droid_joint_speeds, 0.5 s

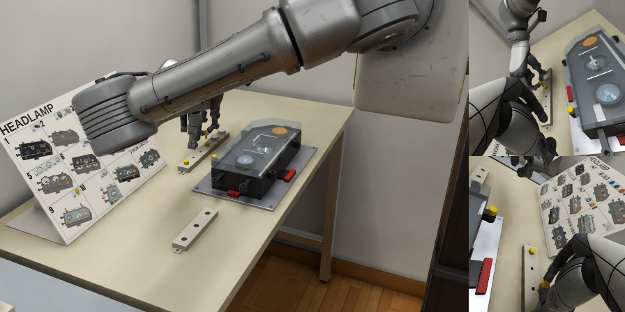R joints 62 60 -99 98 81 -14 -11, 614 -253 74, 1 0 -100, 49 87 0, 2, tips 17 37 122, 19 63 124, 7 47 69, -11 46 60. L joints 59 34 -84 110 43 -45 29, 534 -59 144, 0 0 -100, -36 93 0, 14, tips 16 -30 122, 18 -72 123, 7 -47 80, -11 -43 71. Torso joints 890. Base. Camera -32 906 694, 38 -80 -47, -90 -43 -1

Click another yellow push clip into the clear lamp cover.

[-0.22, 0.30, 0.48, 0.14, 0.92, -0.64, -1.53, 1.00, 0.000, 0.000, 0.000, 0.000, 0.000, 0.000, 0.000, 0.000, 0.000, 0.000, 0.000, 0.000, 0.01, 0.01, 0.00, 0.01, 0.01, 0.00, 0.00, 0.87, 0.000, 0.000, 0.000, 0.000, 0.000, 0.000, 0.000, 0.000, 0.000, 0.000, 0.000, 0.000, -0.006, 0.000, 0.000, 0.000]
